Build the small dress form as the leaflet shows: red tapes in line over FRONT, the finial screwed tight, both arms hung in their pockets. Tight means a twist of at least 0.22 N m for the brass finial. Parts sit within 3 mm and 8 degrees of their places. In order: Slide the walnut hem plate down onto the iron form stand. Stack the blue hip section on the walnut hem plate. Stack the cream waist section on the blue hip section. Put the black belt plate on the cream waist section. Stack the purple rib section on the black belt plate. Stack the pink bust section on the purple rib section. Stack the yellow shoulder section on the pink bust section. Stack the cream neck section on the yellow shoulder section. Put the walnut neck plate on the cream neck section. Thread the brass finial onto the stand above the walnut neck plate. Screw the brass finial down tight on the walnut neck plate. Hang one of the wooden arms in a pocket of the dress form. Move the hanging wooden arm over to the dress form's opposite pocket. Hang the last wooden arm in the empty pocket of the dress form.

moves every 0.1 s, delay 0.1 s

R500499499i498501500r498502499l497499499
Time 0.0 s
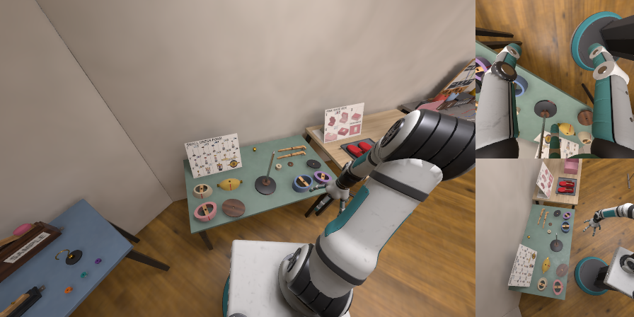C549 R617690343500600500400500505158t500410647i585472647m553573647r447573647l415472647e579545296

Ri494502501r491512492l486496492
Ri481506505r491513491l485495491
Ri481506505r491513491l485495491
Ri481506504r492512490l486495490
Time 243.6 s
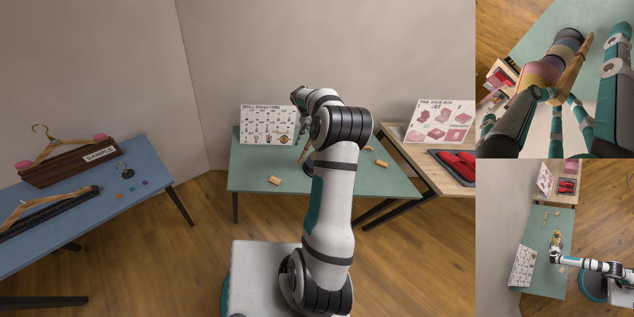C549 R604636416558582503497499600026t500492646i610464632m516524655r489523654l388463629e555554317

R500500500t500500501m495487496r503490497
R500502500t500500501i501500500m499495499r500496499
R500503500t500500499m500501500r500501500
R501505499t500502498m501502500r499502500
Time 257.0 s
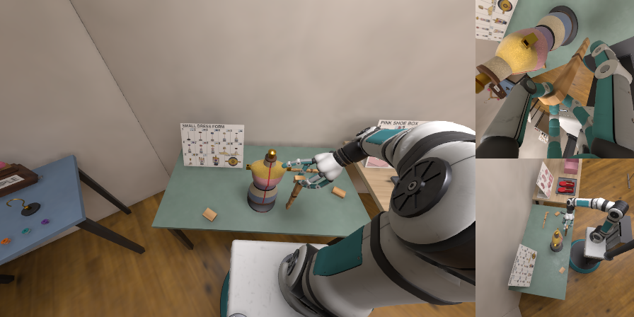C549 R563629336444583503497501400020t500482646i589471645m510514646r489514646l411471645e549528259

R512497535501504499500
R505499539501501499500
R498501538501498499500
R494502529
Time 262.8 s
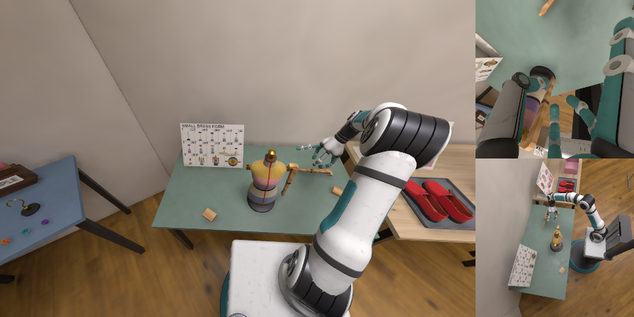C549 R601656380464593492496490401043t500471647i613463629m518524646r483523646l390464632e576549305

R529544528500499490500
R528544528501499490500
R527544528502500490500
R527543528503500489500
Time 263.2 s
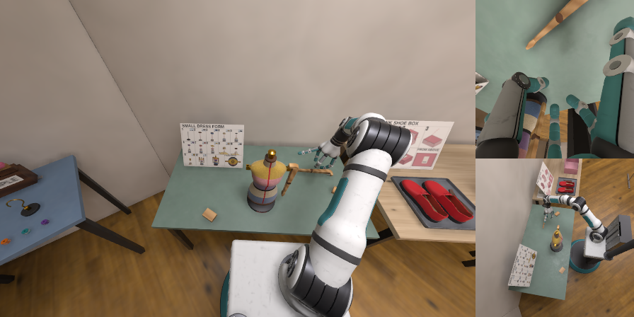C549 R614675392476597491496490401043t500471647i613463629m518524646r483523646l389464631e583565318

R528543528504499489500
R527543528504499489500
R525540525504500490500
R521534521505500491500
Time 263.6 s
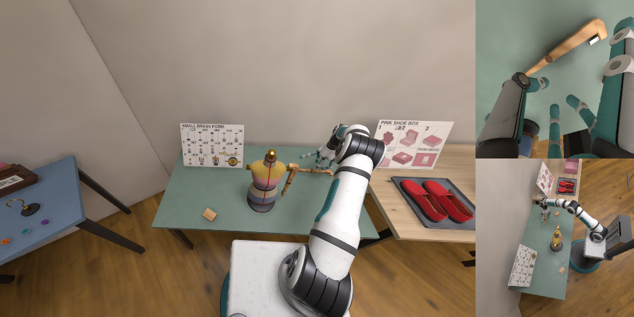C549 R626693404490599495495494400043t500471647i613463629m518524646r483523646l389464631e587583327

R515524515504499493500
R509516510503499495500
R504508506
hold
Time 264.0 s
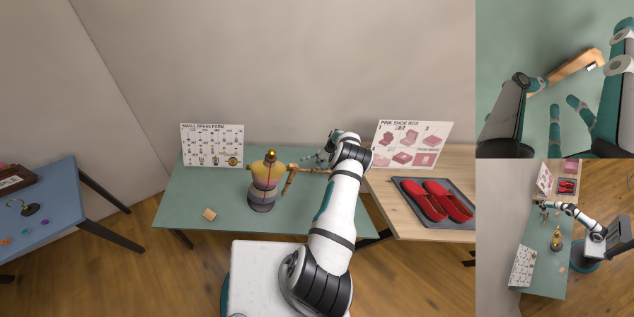C549 R633703410499600499496499400043t500471647i613463629m518524646r483523646l389464631e589595330

R500499500501500499500
hold
hold
hold
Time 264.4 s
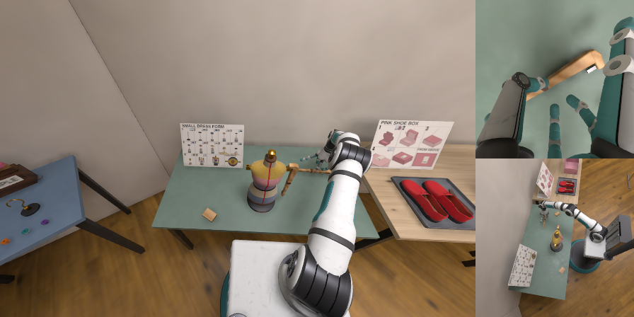C549 R633704410500600500496500400043t500471647i613463629m518524646r483523646l389464631e589596331

hold
hold
R499498499
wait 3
R499504499
R499509499
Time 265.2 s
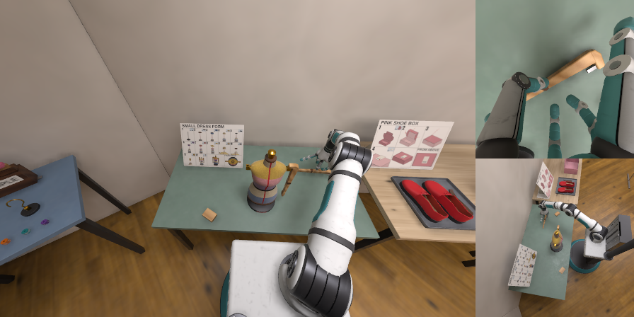C549 R633703410500600500496500400043t500471647i613463629m518524646r483523646l389464631e588595331

R500511499
R500511499
R500511499
R499511499
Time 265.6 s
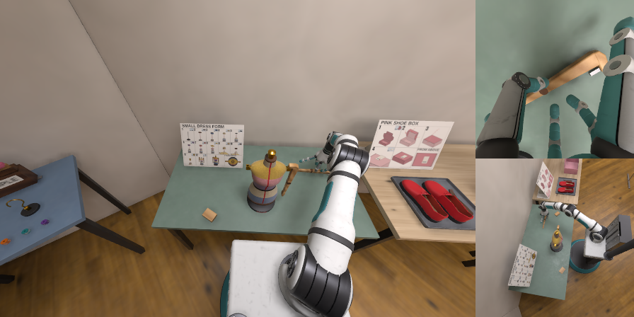C549 R633708410500600500496500400043t500471647i613463629m518524646r483523646l389464631e589599331

R500511499
R500511499
R500511499
R499510499
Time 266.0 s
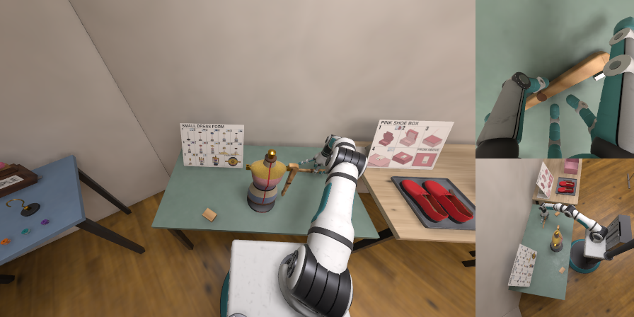C549 R633713410500600500496500400043t500471647i613463629m518524646r483523646l389464631e589603332

R499510499
R500508500
hold
R499501499
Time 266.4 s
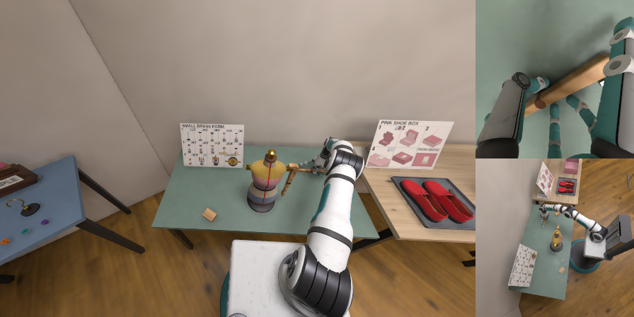C549 R633718410500600500496500400043t500471647i613463629m518524646r483523646l389464631e589606332

hold
hold
Rt500502500m499499500r501499500l498499498
Rt500505500m497497500r503497500
Rt500505500
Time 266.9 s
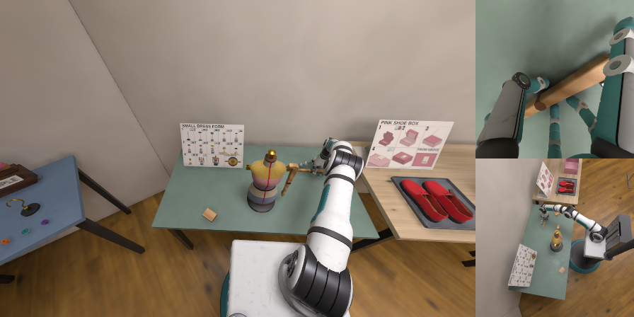C549 R633718410500600500496500400041t500472647i613463629m517523646r483523646l389464631e589606332

Rt500505500m497497500r503497500
Rt500505500m498496500r502496500
Rt500505500m498496500r502496500
Rt500505500m497496500r502496500
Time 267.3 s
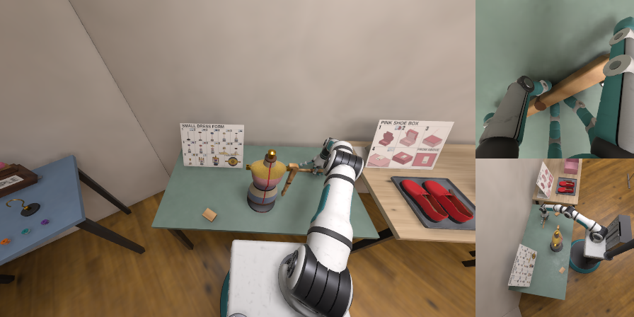C549 R633718410500600500496500400030t500478647i613463629m514519646r486519646l389464631e589606332

Rt500505500m497496500r503496500
Rt500501500m497496500r503496500
Rm500500499r503496500
Rt500508496i499500501m496495497r503496497l499500499
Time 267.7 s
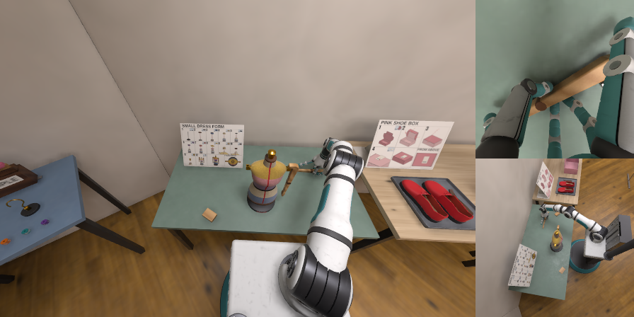C549 R633718410500600500496500400023t500480647i613463629m512517647r489515647l389464631e589606332

Rt500521488i497501503m490486491r509488491l501501501
Rt500530479i494502505m485478484r514480483l504501504
Rt500531477i493502506m486477483r514477482l506502505
R500497499i494502505m489477484r512477483l507502505
R500490499i494502505l506502504
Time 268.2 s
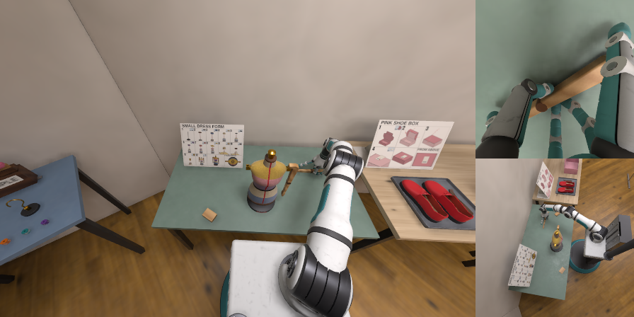C549 R633719410500600500496500400017t500484646i607465634m507516645r492515645l393465635e589607332

R500481498i494502505m491477484r511477483l506502504
R501472493i494502504m491476484r510476483l506502504
R504468484i497501502l507502504
R508470470499500500500m492476484l506502504
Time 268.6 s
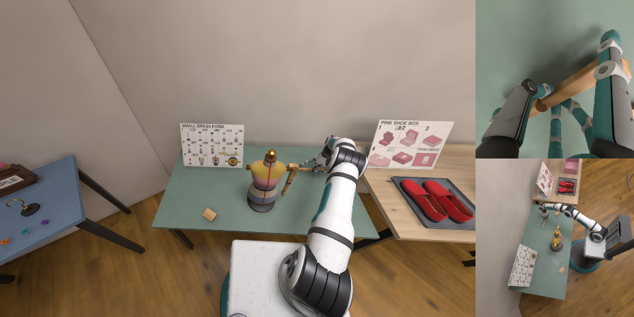C549 R633712409500600500496500400017t500484646i601467639m507515645r492515645l401468640e589600331

R511475457r509476483l505502503
R511480453
R510483457
R507487467500500500500m493475484r508475484l502500501
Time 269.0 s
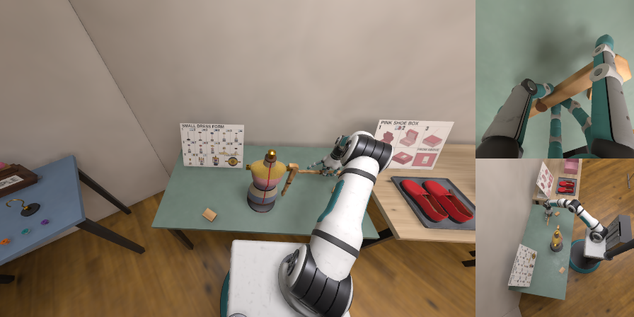C549 R637701394500600499496499400017t500484646i597468642m507515645r492514645l407470644e591581323

R505491478
R502495489
Rm494475485r507475484
hold
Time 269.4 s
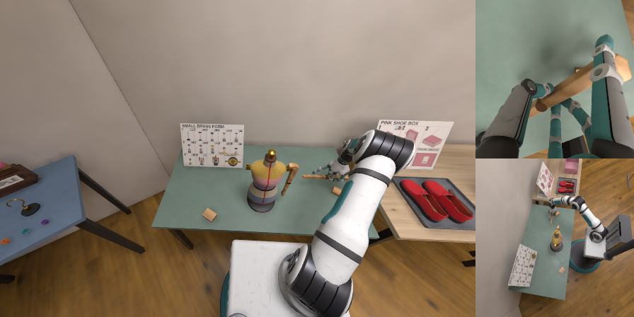C549 R640698384500600500496500400017t500484646i597468642m508515645r492514645l409470645e592574318

hold
hold
Rm495475485r506475484 B495503500
B486508500
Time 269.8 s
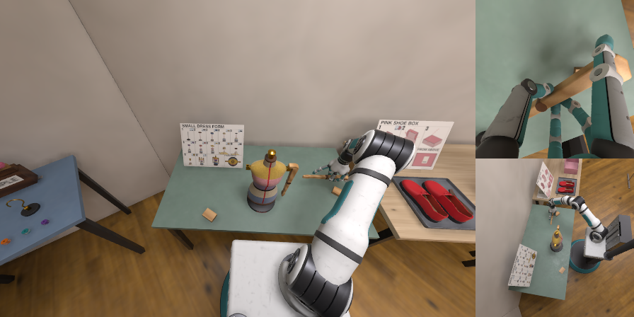C549 R640698384500600499496499400017t500483646i597468642m508515645r492514645l409470645e592574318

B476513500
R498496497m496475486r505475485 B466518500
B458523500
B451527500
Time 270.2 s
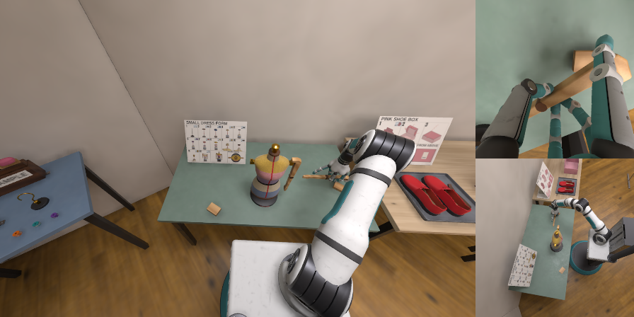C549 R639698383500600499496499400017t500483646i597468642m508515645r492514645l409470645e593573319

B446529499
R499499499m497475486r504475485 B443531499
B441532500
B441532500
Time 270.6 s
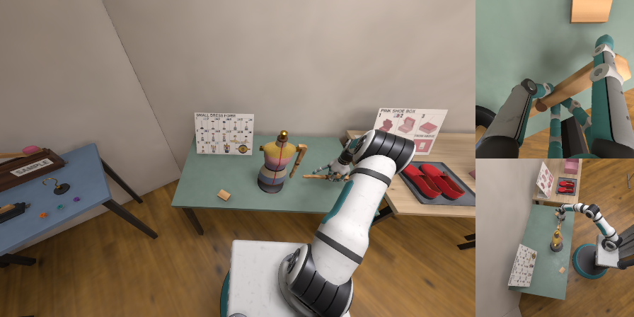C549 R640698383500600499496499400017t500483646i597468642m508515645r492514645l409470645e594573321

Rm498475486r503475485 B443531500
B447529500
B452526500
Rm499475486 B459523499
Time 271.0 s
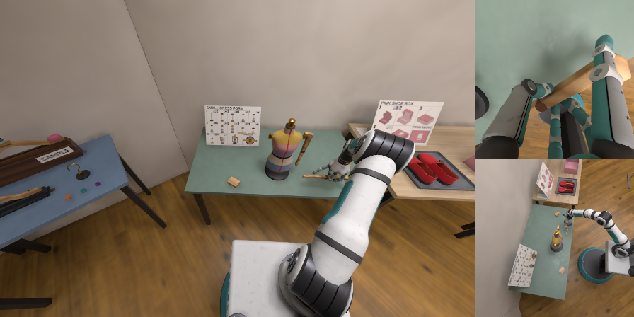C549 R640697384500600499496499400017t500483646i597468642m508515645r491514645l409470645e594574321

B467518499
Rm500475486r502474485 B476513500
B486507500
hold
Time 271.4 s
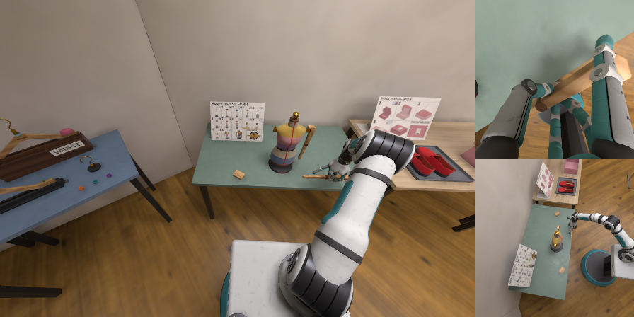C549 R640697384500600500496500400017t500483646i597468642m508514645r491514645l409470645e593574320

hold
Rt500531477m501475487r501474486
hold
hold
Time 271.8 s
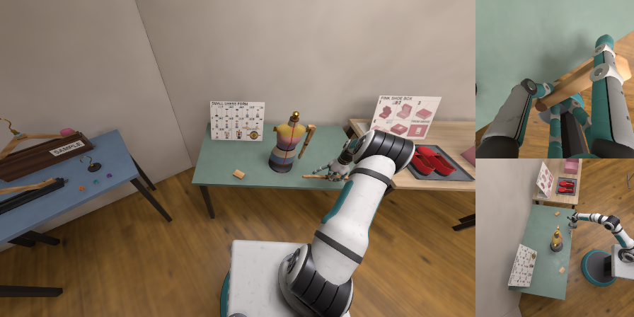C549 R640698384500600499496499400017t500483646i597468642m508514645r491514645l409470645e592574318

hold
hold
Rm502475488r500474486
hold
hold
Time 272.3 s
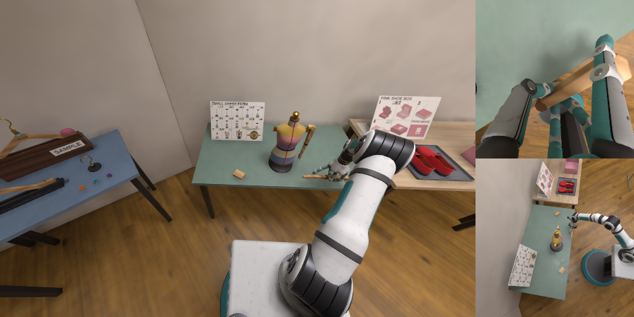C549 R640698384500600499496499400017t500483646i597468642m508514645r491514645l409470645e592573318

R492495499502497498500
R482490500505493497500m503475488r499474486
R470484501509489494500
R461479501512486491500
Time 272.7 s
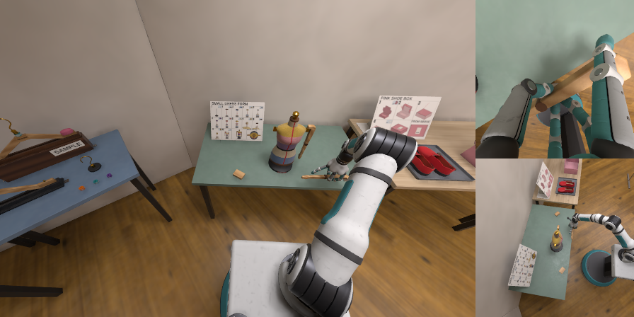C549 R636696384502600503500503400017t500483646i597468642m509514645r491514645l409470645e589569317

R453475500516483489500
R448472499518480487500m504475488r498474486
R446471499519479485500
R446472500519479485500
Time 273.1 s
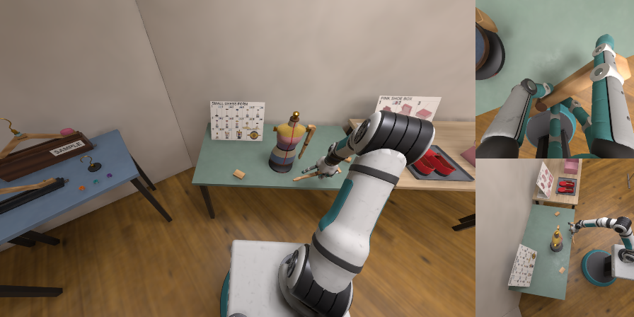C549 R618686385514595527527522406017t500483646i597468642m509514645r491514645l409470645e576552308

R448474500519479484500
R449474501518478483500
R448474503518478483500m505475488r497473486
R448474505518477483500
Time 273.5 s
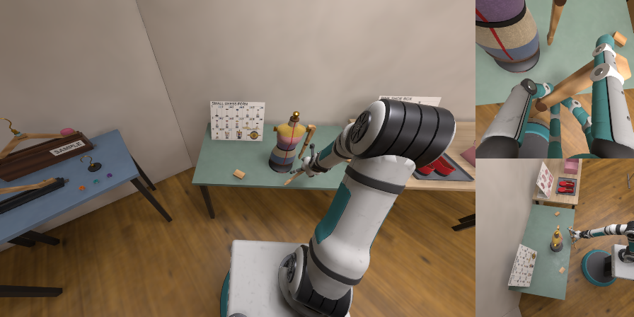C549 R596674386523579557561534428017t500483646i597468642m509514645r491514645l409470645e562540298

R448475508518478484500
R449476512518478484500
R450477517519479484500
R452479523519480484500t500532476m506475488r496473486
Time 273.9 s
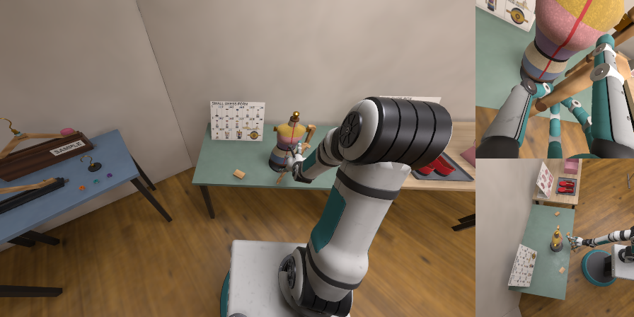C549 R574663391517556581587530461017t500483646i597468642m509514645r491513645l409470645e554538295

R455484530519482484500
R460488538519484486500
R466493545518487488500
R474496549517491490500m507475488r495474486
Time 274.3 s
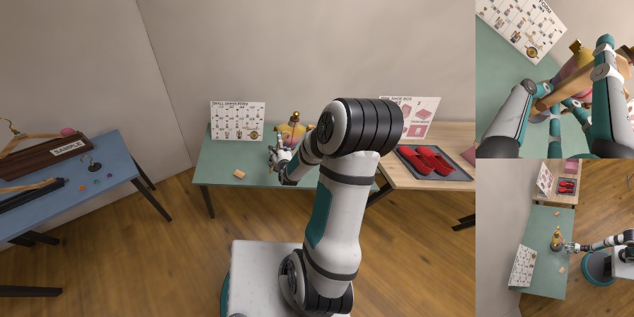C549 R552655406502526597599512495017t500483646i597468642m509514645r491513645l409470645e549546309

R484500549516495493500
R493501544514499496500
R501501533510501498500
R504500521506501500500
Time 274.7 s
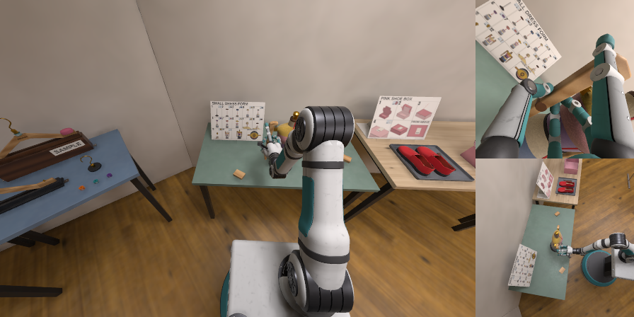C549 R545654424498506600600502502017t500483646i597468642m509514645r491513645l409470645e547557321

R504500510
R503500504502500500500
R502499501501500500500
hold
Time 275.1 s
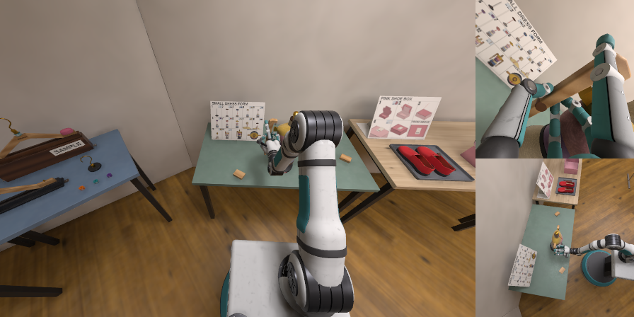C549 R546655430499500600600502501017t500483646i597468642m509514645r491513645l409470645e547562325

Rm508475489r495474487
hold
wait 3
R502499499
R503499499
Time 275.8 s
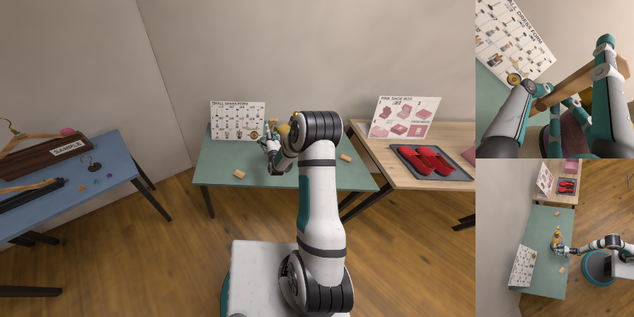C549 R546655430499500600600502501018t500483646i598468642m509514645r491513645l409470645e547562325

hold
hold
hold
R500503498501501500500
R500507498502501501500
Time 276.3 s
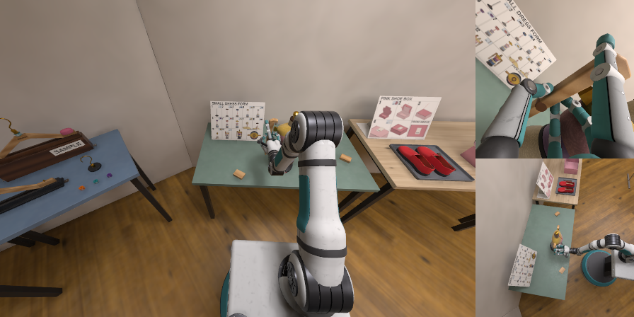C549 R547655430499500600600502501018t500483646i598468642m509514645r491513645l409470645e547562325

R500508499501501501500
R501507499
R501506499
R501506499
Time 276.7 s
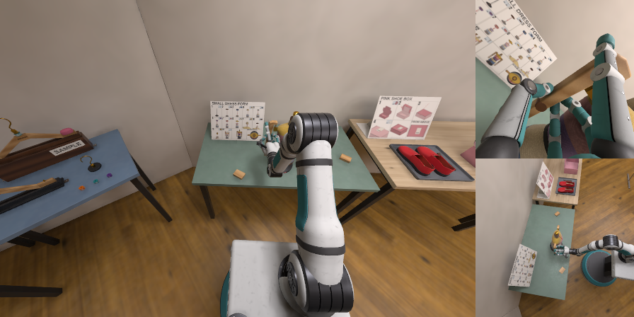C549 R546658430500499600600503500018t500483646i598468642m509514645r491513645l409470645e547565327

R501506499
R501507499
R501508499
R501508499
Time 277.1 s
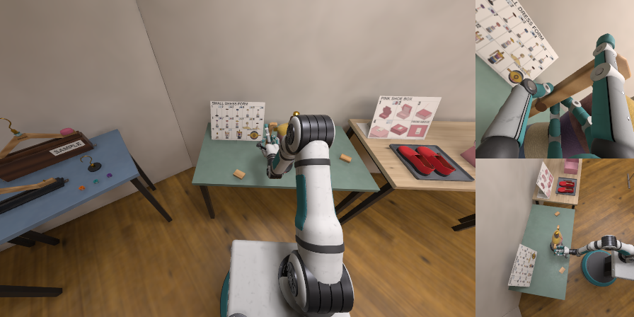C549 R546661430500499600600503500018t500483646i598468641m509514645r491513645l409470645e547567329

R501504499
hold
hold
Rt500526483i501500499m504481493r498480491
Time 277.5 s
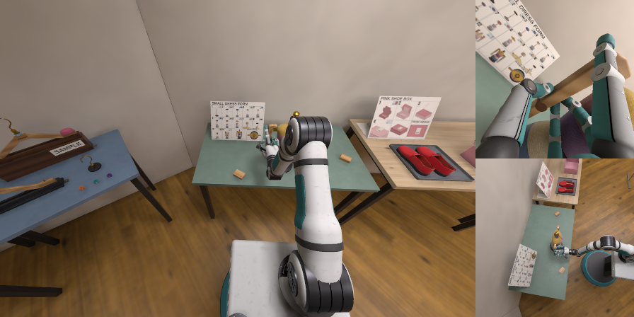C549 R547663430500499600600503500018t500483646i598468641m509514645r491513645l409470645e547569331

Rt500509495i501500500m500495498r500494497
Rt500499500m500500499r499500500
Rm501500500r499500500
Rm501500500r498500500
Rt500500499i499500501m501500500r498500500
Rt500498499i500500501m503502499r497502499
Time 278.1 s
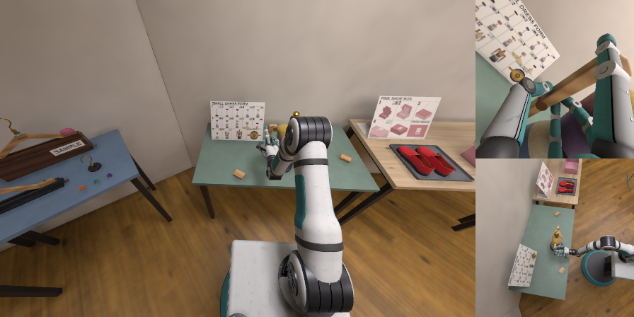C549 R547664430500499600600503500021t500480647i598468641m510516646r491515645l409470645e547569330

Rt500494499i505498497m505505500r495505500l493498496
Rt500493500i507498494m506506501r495506501l487496492
Rt500496500i511496491m504504501l487496492
Ri510497491m501501501r498502501l488496492
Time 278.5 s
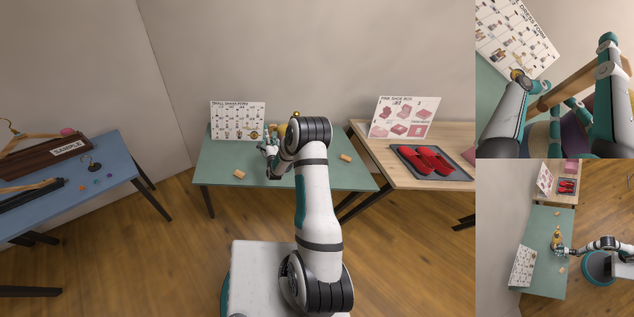C549 R547664430500499600600503500033t500475646i601467639m514520646r486519645l403468641e547569330

Ri508497493l492497493
Rl495499496
Ri503499498l494498494
Rl493498494
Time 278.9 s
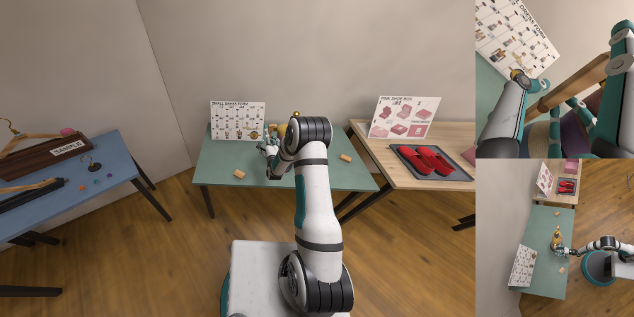C549 R547664430500499600600503500036t500474646i611464630m515521647r485521646l393465634e547569330

R501499497t500498500m502503500r499502500l496499496
R501499490499500500500t500494500m504505500r496505500l496499496
R501498481496500500500t500491500m506508500r495507500
R500496469493500500500t500490500m506509500r493509500l498499498
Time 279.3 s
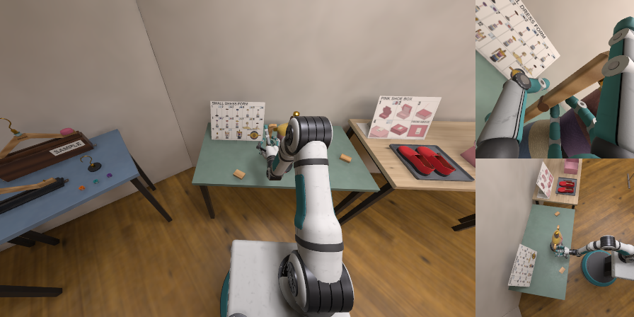C549 R547664429500500600600503500041t500471646i613463629m517523647r483523646l390464632e547569330

R500493461490500500500t500489500m507510500r493509500
R500485462486500500500t500489500m507510500r493510500
R499476467482499500500t500490500m507509500r494509500l496499496
R499471470481499500500
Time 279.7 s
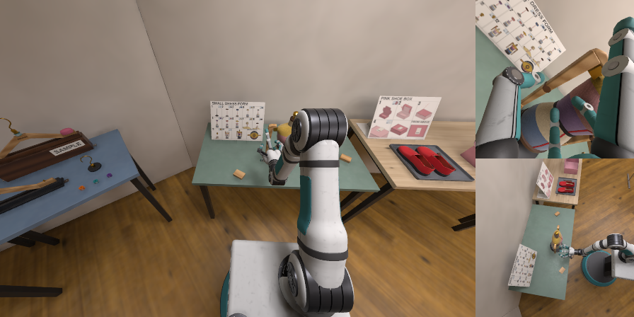C549 R546661414500514599600502500068t500458646i613463629m524534647r475533646l390464632e547556320

R501468472482500500500
R501466473482500501500
R502464473482500501500
R502463472483501500500
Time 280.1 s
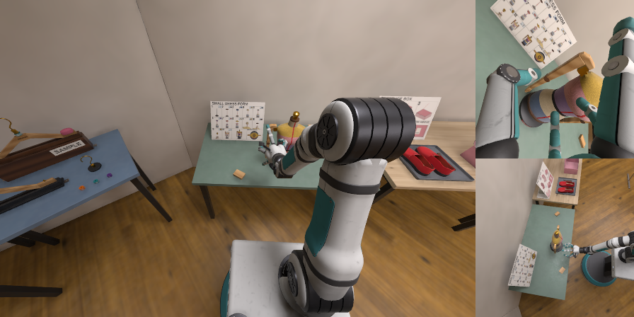C549 R546649402499540592600503500081t500452646i613463629m529539647r472539646l389464631e547536293

R502465472485501499500
R501469476487500500500
R501478483491500500500
R502486490494500500500
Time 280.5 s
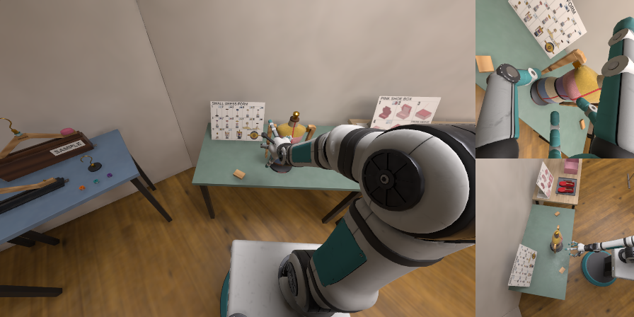C549 R546636391500559581600502498082t500451646i613463629m529540647r472539646l389464631e547529266

R501493495
R501496498
hold
hold
